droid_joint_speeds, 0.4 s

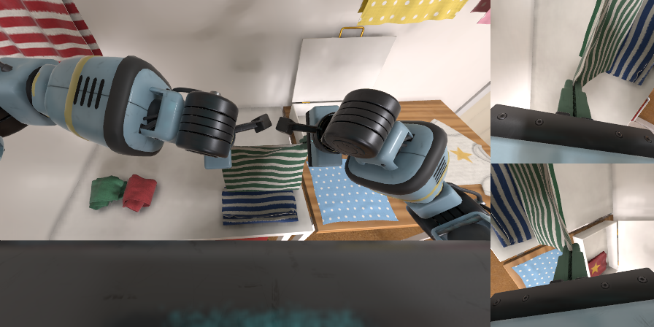R joints 64 29 -44 134 34 -115 -32, 449 -147 386, 56 4 -83, 82 5 56, 2. L joints 113 23 -96 125 58 -94 16, 442 55 389, 56 3 -83, -82 -5 -56, 2. Torso joints 469. Base. Head 0 55. Camera 144 0 736, 57 0 -82, 0 -100 0

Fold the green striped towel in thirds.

[-0.02, 0.13, -0.20, 0.03, 0.33, -0.01, 0.27, 1.00, -0.17, -0.02, -0.02, 0.02, 0.18, 0.05, 0.06, 1.00, 0.003, 0.000, 0.000, 0.000, 0.00, 0.00]
